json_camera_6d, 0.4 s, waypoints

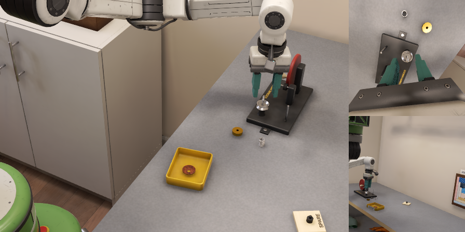R 235 -65 1382, -1 78 63, -100 0 -1, 40. Base. Camera 914, 1 -78 -63
{"arm": {"position": [0.235, -0.065, 1.382], "rotation": [0.009, 0.628, -0.779, -1.000, -0.001, -0.013], "gripper": 0.040}, "base": [0.000, 0.000, 0.000]}

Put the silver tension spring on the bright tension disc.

{"arm": {"position": [0.227, -0.010, 1.324], "rotation": [0.009, 0.628, -0.778, -1.000, -0.003, -0.013], "gripper": 0.040}, "base": [0.000, 0.000, 0.000]}
